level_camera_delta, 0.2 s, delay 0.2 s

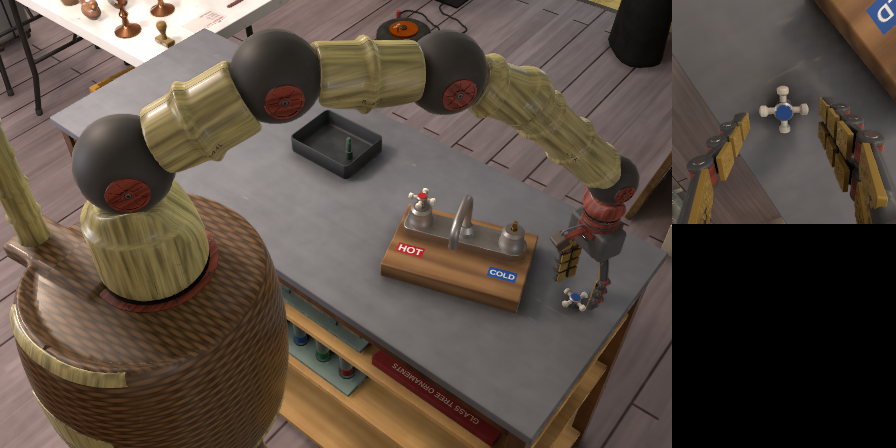R 424 1121 898, 0 100 0, -43 0 90, 71. Base. Camera 1178, -3 72 69, 100 4 0

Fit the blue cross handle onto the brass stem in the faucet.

R499531499500499500475 B500500500
